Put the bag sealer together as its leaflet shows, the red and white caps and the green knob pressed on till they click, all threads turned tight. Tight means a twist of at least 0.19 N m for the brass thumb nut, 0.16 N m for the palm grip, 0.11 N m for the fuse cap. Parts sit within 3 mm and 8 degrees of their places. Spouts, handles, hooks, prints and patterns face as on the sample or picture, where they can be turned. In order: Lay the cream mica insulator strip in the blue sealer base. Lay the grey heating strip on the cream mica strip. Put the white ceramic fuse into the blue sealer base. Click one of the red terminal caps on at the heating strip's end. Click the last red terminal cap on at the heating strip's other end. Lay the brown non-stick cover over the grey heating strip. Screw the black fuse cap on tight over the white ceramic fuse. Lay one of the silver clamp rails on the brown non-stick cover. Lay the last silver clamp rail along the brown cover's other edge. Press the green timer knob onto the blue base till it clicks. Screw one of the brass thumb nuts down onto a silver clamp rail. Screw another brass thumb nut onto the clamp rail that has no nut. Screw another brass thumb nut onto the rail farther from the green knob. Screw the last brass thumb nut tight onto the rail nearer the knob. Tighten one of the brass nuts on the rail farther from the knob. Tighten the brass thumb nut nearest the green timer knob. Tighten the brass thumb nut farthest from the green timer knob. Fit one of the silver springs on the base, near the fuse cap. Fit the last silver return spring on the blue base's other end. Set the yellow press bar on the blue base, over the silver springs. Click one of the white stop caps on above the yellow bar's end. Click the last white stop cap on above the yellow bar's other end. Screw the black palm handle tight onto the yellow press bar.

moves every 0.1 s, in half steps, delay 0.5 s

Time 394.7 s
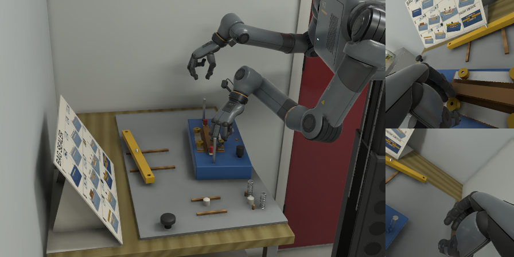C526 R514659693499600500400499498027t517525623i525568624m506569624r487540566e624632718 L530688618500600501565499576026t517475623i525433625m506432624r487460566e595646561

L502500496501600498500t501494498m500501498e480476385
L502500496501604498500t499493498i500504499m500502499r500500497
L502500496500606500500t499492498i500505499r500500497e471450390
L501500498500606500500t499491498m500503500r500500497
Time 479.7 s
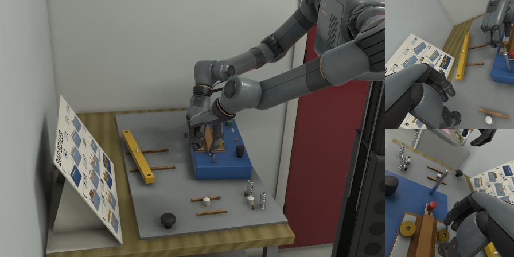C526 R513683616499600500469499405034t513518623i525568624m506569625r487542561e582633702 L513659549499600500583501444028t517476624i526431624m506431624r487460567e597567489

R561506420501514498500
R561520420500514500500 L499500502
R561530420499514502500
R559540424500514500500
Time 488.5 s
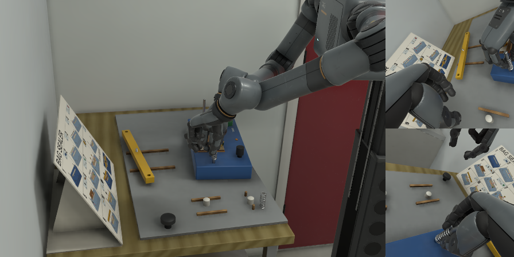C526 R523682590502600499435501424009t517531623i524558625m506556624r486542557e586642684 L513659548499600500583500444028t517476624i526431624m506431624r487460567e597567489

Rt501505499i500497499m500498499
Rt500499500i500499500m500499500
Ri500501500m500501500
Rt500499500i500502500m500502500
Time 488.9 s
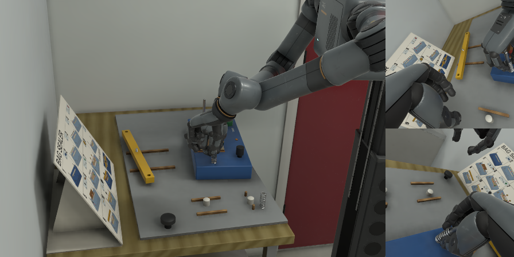C526 R523684590501600499435500424009t517531623i524558625m506556624r486542557e587643684 L513659548499600500583500444028t517476624i526431624m506431624r487460567e597567489

Rt500499500i500503500m500503500
Rt500498500i500503500m500503500
Rt500493500i501509500m500510500r500499503
Rt500495500r500499505
Rt500498500r500499505
Ri500502500m500503500r500499506
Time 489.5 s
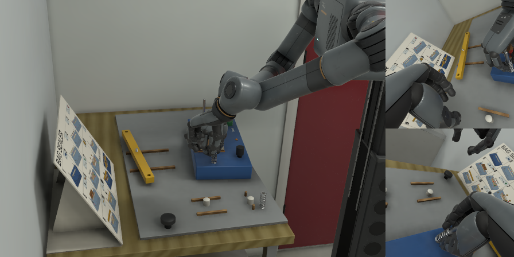C526 R523684590501600499435500424013t517529623i525560625m506558625r486542557e587643684 L513659548499600500583500444028t517476624i526431624m506431624r487460567e597567489

Rr500499505
hold
hold
Rr500500501
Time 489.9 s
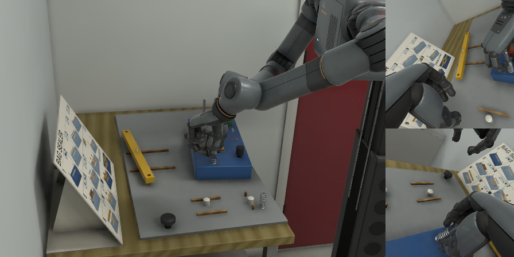C526 R523684590501600499435500424025t516524623i525567625m506566625r487541560e587643684 L513659548499600500583500444028t517476624i526431624m506431624r487460567e597567489

R500492500
R500478500
R500454500
R500428500
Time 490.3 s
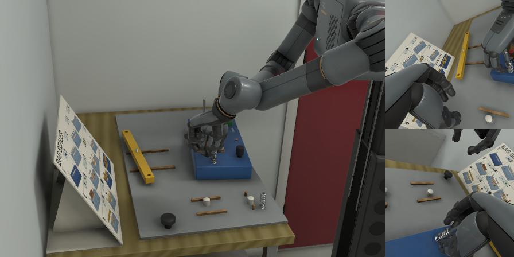C526 R523684590501600499435500424027t517525623i525569625m506568625r487540566e587643684 L513659548499600500583500444028t517476624i526431624m506431624r487460567e597567489

R510432487500492500500
R532462464500478500500
R550490444500466500500
R559512432500458500500
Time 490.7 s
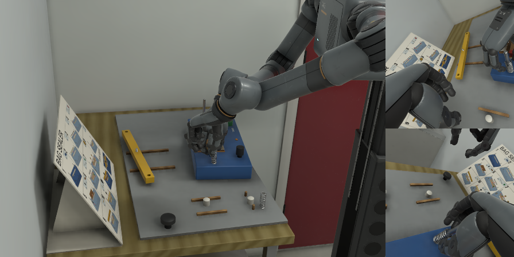C526 R523681590501600499435500424027t517525623i525569625m506569625r487540567e586643684 L513659548499600500583500444028t517476624i526431624m506431624r487460567e597567489

R563524425500456500500
R564528426500454500500
R564528426499454502500
R562532427497454501500
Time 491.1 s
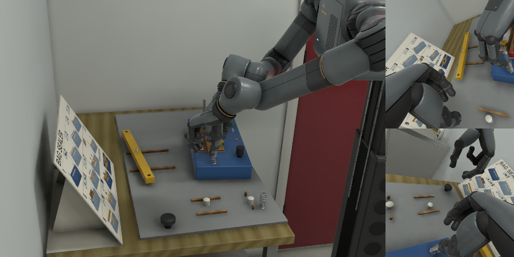C526 R529670583501600499447500415027t517525623i525569625m506569625r487540567e582641682 L513659548499600500583500444028t517476624i526431624m506431624r487460567e597567489

R560538431498456499500
R559546432500456500500
R549548445499462502500
R532544464497474501500
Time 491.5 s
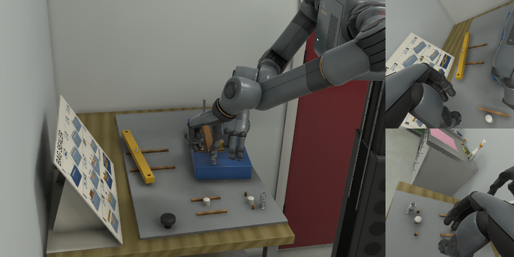C526 R542675568501600500475500403027t517525623i525569625m506569625r487540567e578640676 L513659548499600500583500444028t517476624i526431624m506431624r487460567e597567489

R515532482498486499500
R504516495
hold
hold
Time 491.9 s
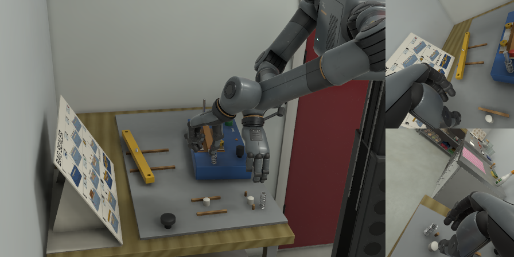C526 R556686552499600501511501401027t517525623i525569625m506569625r487540567e573637662 L513659548499600500583500444028t517476624i526431624m506431624r487460567e597567489

R500498500
R503506499
R502522501
R501530503
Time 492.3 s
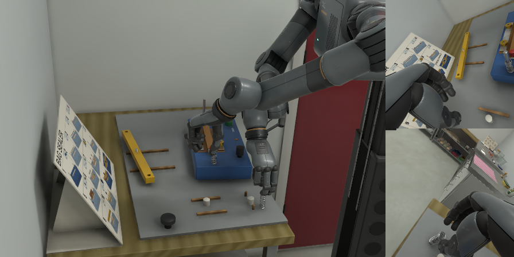C526 R558690549500600500518500402027t517525623i525569625m506569625r487540567e573636659 L513659548499600500583500444028t517476624i526431624m506431624r487460567e597567489

R502530501
R500524500
R500516500
R500508500
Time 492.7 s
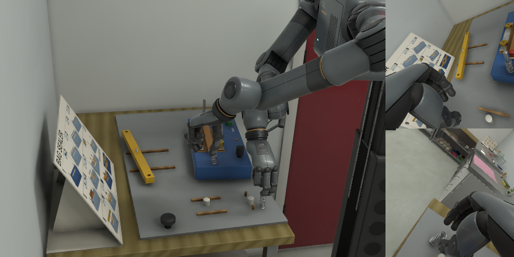C526 R558691549500600500517500402027t517525623i525569625m506569625r487540567e573636659 L513659548499600500583500444028t517476624i526431624m506431624r487460567e597567489

R500502500
hold
hold
Rt500505500i499494500m500495500
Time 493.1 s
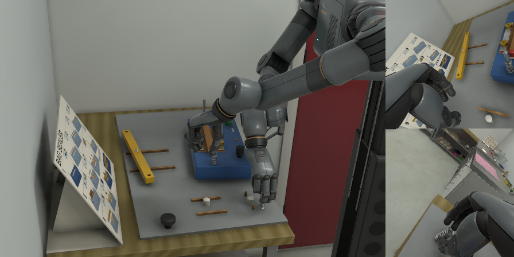C526 R558697550500600500517500402027t517525623i525569625m506569625r487540567e575637658 L513659548499600500583500444028t517476624i526431624m506431624r487460567e597567489

hold
Ri499494500m500495500
Rt500504500i499494500m500495500
Rt500504500i499494500m500495500
Rt500504500i499494500m500495500
Rt500499500i500498499m500495500
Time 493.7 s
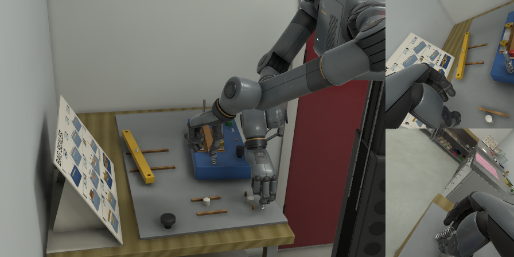C526 R558698550500600500517500402023t517527623i525566625m506566625r487540567e575637658 L513659548499600500583500444028t517476624i526431624m506431624r487460567e597567489

Ri500499499m500495500
Rt501504499i500496499m500499499
Rt501510498i500495499m500499499r500500498
Rt501511498i499494499r500500497
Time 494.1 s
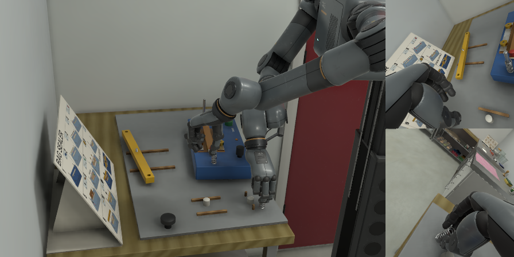C526 R558698550500600500517500402012t516531624i525560625m506560625r487540567e575637658 L513659548499600500583500444028t517476624i526431624m506431624r487460567e597567489

Rm500498499
Rm500497498r500500497
Ri499493498r500500497
hold
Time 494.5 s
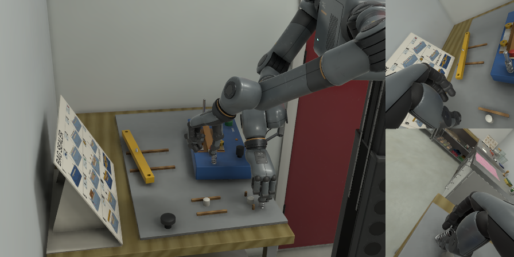C526 R558698550500600500517500402011t516531624i524558625m506558625r487540566e575637658 L513659548499600500583500444028t517476624i526431624m506431624r487460567e597567489

Rr500500497
Rt501509497
Rt502510497r500500497
Rr500501497
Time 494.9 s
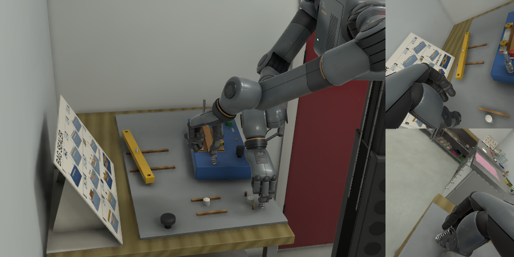C526 R558698550500600500517500402010t516532624i524558625m506558624r487540563e575637658 L513659548499600500583500444028t517476624i526431624m506431624r487460567e597567489

hold
R499492502500498500500i499493497
R499476506r500501499
R493458521500494500500t501510497
R486446546500488500500t501511497r500501499
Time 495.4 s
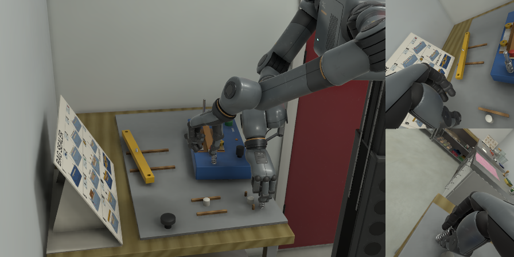C526 R558698550500600500517500402009t516532624i524557625m506558624r487540559e575637658 L513659548499600500583500444028t517476624i526431624m506431624r487460567e597567489

R478444569500482500500i499492498m500496499
R472448582500480500500t502511497r500501500
R468454589500478500500i499492497
R469460593501478498500
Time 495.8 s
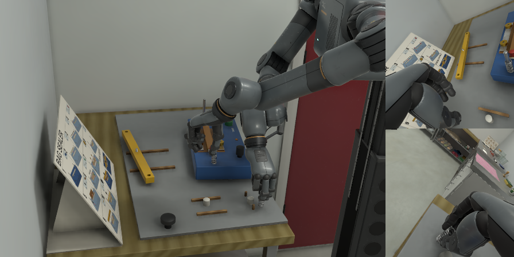C526 R558695550500600500518500402009t516532624i524557625m506558624r487541557e574637659 L513659548499600500583500444028t517476624i526431624m506431624r487460567e597567489

R469464593501478498500
R469468593501478498500
R468470595501478498500
R467472597501478498500
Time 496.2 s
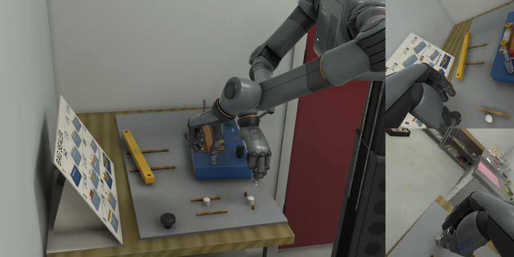C526 R552682566499600499531499405009t516532623i524557626m506558625r486543556e567632676 L513659548499600500583501444028t517476624i526431624m506431624r487460567e597567489

R467474597503478499500
R467476597503478499500
R467476597501478498500
R467478597500478500500
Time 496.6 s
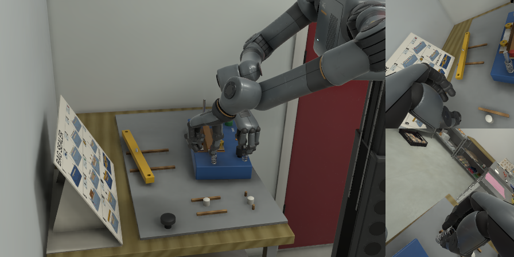C526 R546676584499600499545499411009t516532624i524557625m506558625r486543556e565627688 L513659548499600500583501444028t517476624i526431624m506431624r487460567e597567489

R467478597500478500500
R466480599501478498500
R466480599503478499500
R464480598503478499500
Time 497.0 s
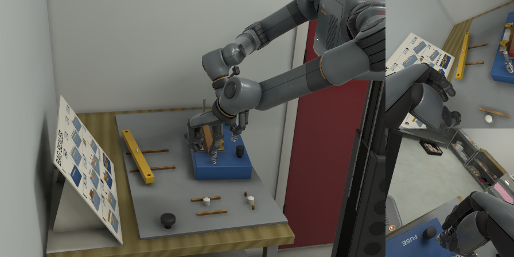C526 R539670605499600499559500419009t516532624i524557625m506558625r486543556e565620701 L513659548499600500583501444028t517476624i526431624m506431624r487460567e597567489

R464482598501480498500
R466484599501480498500
R466484599502478501500
R466486599502478501500
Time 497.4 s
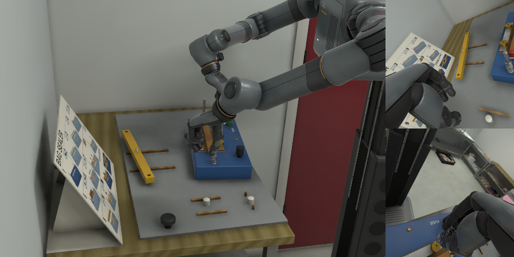C526 R531664629499600499573500431009t516532624i524557625m506558625r486543556e568611713 L513659548499600500583501444028t517476624i526431624m506431624r487460567e597567489

R471490588501480498500
R476494568501486498500
R485498544502490501500
R494500519
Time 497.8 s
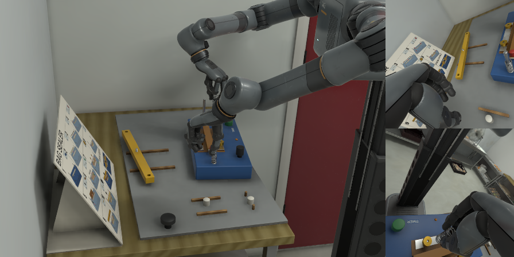C526 R525661648500600499582500442009t516532624i524557625m506558625r486543556e569607717 L513659548499600500583501444028t517476624i526431624m506431624r487460567e597567489

hold
hold
hold
hold
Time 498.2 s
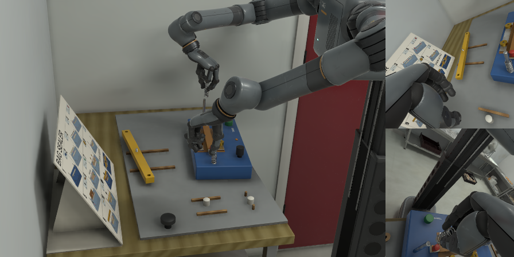C526 R518658667500600499589500454009t516532624i524557625m506558625r486543556e569602720 L513659548499600500583500444028t517476624i526431624m506431624r487460567e597567489

R499510497502500496500e491492496
R500518496501500492500e484492491
R499518497e488494492
R501514498e495494498
